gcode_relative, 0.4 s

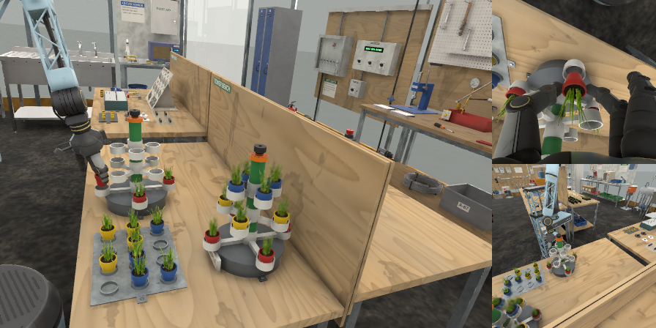R 424 -290 888, 27 -2 -96, 7 100 0, 39, tips 0 -32 176, 30 102 173, 0 31 178, -30 100 173. Camera -14 -1368 1408, 69 62 -37, 69 -72 10

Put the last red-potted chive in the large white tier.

G91 G1 X-0.8 Y-0.2 Z-4.7 A0.2 B0.1 C0.0 S24.4
